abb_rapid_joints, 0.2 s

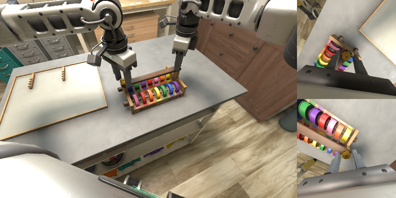R joints 100 -9 -111 41 -67 83 141, 549 38 122, 0 0 -100, 100 -8 0, 38. L joints 89 54 -86 115 -89 93 -142, 396 210 121, 0 0 -100, 39 92 0, 42. Torso joints 424. Base. Head 18 52. Camera 111 23 430, 59 19 -79, 31 -95 0
T_ROB_R: MoveAbsJ [99.5,-8.8,-111.0,41.1,-66.9,82.7,141.4], vmax, fine, tool0;
T_ROB_R: g_MoveTo 38.1;
T_ROB_L: MoveAbsJ [88.8,54.3,-86.1,115.4,-89.2,93.0,-142.0], vmax, fine, tool0;
T_ROB_L: g_MoveTo 42.3;
Set_torso [423.6];
Set_base [0.0,0.0,0.0];
Set_head [17.9,51.9];

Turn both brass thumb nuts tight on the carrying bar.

T_ROB_R: MoveAbsJ [99.5,-8.9,-110.9,40.9,-66.9,82.8,141.0], vmax, fine, tool0;
T_ROB_R: g_MoveTo 44.5;
T_ROB_L: MoveAbsJ [88.8,54.4,-86.0,115.4,-89.1,93.0,-142.0], vmax, fine, tool0;
T_ROB_L: g_MoveTo 44.8;
Set_head [17.8,51.9];
